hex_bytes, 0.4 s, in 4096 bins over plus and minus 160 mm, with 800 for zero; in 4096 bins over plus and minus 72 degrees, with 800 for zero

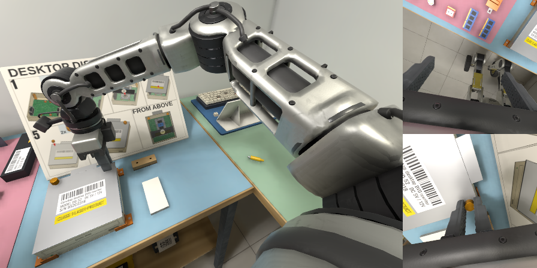R -249 338 307, 0 100 0, -34 0 94, 14. L -407 137 6, 0 100 0, 77 0 64, 110. Head -40 38. Camera 393, 0 62 79, 100 0 0

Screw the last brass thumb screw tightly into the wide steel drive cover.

7FE800800800800800BBA800802800800800800000800800
